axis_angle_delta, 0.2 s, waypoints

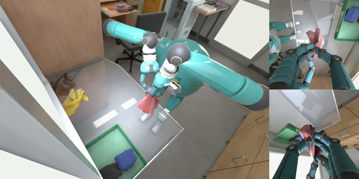R 427 30 1068, 26 46 -85, -79 61 9, 0, tips 0 -11 148, 12 7 148, -12 6 148. L 458 81 1110, -1 -10 -100, 100 -8 0, 0, tips 0 8 146, 12 -8 146, -12 -7 147. Base. Camera 814 228 1574, -50 -38 -78, -71 69 12

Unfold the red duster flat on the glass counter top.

right thumb: 0.0 1.8 -0.9; index: 0.0 -1.4 -0.7; middle: 0.0 -1.4 -0.7
left position: 0.0 0.0 0.0; thumb: 0.0 -2.6 -1.5; index: 0.0 1.7 -0.8; middle: 0.0 1.9 -1.0
base: 0.0 0.0 0.0
